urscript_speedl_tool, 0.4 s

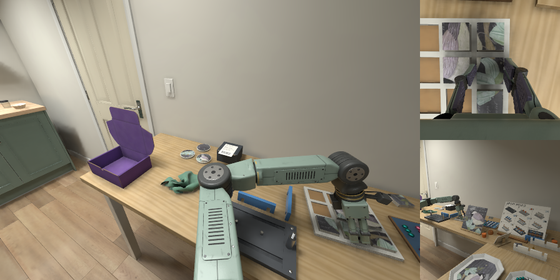R 470 488 302, 39 91 -14, -33 0 -94, 55. Base. Camera 526, 0 47 88, 100 0 0

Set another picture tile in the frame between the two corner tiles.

speedl(in_tool([0.000, 0.002, 0.002, -0.01, 0.00, -0.01]), a=5)
rq_move(116)
set_base([0.000, 0.000, 0.000])
